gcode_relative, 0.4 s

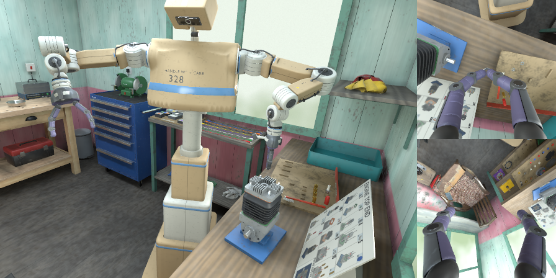R 405 -372 1212, 30 33 -89, -35 91 22, 120, tips 0 -68 146, 0 68 147. L 223 374 1052, 0 0 -100, -99 11 0, 0, tips 0 8 146, 0 -9 147. Base. Camera 1174 189 1519, -93 -8 -36, -11 99 6

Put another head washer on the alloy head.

T2 G91 G1 X69.9 Y-29.0 Z52.0 A0.3 B-0.3 C5.6 S0.0
